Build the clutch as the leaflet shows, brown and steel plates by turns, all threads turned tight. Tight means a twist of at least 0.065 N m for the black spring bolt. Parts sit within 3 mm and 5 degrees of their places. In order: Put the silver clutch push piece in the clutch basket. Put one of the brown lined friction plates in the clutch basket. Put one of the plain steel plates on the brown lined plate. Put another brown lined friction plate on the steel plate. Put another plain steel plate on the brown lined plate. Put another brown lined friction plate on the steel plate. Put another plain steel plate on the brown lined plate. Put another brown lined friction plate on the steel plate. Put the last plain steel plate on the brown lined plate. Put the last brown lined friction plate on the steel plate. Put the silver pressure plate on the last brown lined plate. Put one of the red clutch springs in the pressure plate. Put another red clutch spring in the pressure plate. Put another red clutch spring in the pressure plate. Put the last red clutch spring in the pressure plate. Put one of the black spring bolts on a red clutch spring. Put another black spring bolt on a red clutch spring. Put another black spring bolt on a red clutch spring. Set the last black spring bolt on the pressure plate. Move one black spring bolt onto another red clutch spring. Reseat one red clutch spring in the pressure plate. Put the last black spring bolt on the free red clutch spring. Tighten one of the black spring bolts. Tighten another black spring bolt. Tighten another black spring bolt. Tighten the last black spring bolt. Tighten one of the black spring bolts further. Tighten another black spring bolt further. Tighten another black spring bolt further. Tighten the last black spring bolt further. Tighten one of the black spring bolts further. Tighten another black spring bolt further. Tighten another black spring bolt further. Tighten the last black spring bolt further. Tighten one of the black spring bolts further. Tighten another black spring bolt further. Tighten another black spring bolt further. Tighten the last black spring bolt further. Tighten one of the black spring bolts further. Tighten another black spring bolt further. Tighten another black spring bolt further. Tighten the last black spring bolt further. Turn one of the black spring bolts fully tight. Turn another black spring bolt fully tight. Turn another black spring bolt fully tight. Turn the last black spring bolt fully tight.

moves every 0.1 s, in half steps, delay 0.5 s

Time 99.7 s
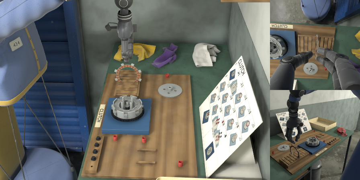C534 R489710627500600500508500600012t500482677i515516678m485516678e451589530

hold
hold
hold
hold
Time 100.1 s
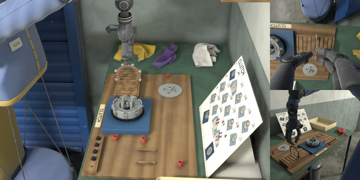C534 R488712627500600500508500600012t500482677i515516678m485516678e452590530

R498498501
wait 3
R499484498
R499470484502500499500
R498470445507500500500
R499482403512500499500e449514377
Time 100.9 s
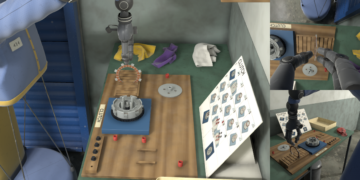C534 R488712627500600500508500600012t500482677i515516678m485516678e452590530

R500494378516500499500e436528352
R499500376517498500500e429536352
R500506374517498500500e421544355
R499508376516500499500e416548366
R498508372516500499500e410554370
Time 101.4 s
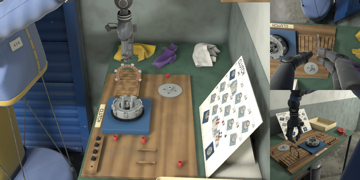C534 R488707620500600504508496600012t500482677i515516678m485516678e445590516

R498508372516500499500e406556383
R500512381514500500500e413556400
R499514393512500499500e420550417
R499516411510500500500e431542433
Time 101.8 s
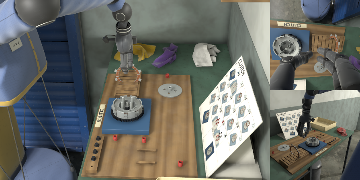C534 R488708594501599516507484598012t500482677i515516678m485516678e428598486

R498520428509500499500
R499532450
R500544468503500500500
R501544487
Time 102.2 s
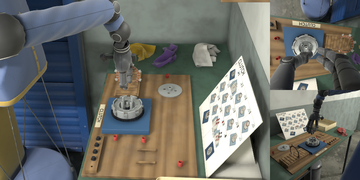C534 R488710568502596528507472596012t500482677i515516678m485516678e409609465

R500530497
R497516502499500498500
R497504502
hold
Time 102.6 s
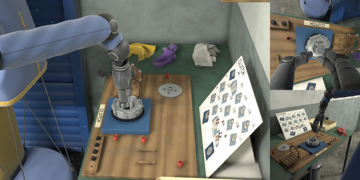C534 R488716554502594534506466594012t500482677i515516678m485516678e402616457

hold
R500498503
hold
hold
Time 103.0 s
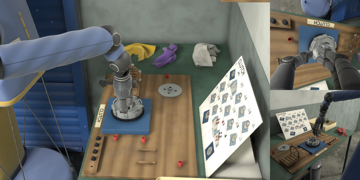C534 R488723552502594534506466594012t500482677i515516678m485516678e402619456

R498496504
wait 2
R500498503
hold
R500502503
R500506503e499500498
R498510504
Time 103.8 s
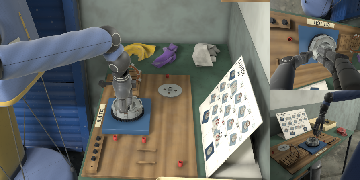C534 R488723553502594534506466594012t500482677i515516678m485516678e402619456

R498508504
R497510502
R498510501
R498510501
R500508503
R498508504
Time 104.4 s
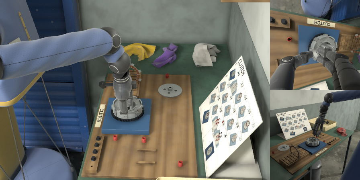C534 R488724553502594534506466594012t500482677i515516678m485516678e403619456

R498510504
R497510502500502500500
R498508501
R500504503
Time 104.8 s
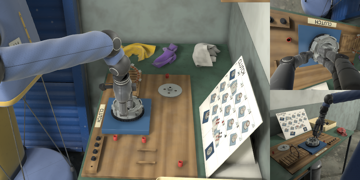C534 R488727553502594534506466594012t500482677i515516678m485516678e403621456

R500500503
hold
hold
hold
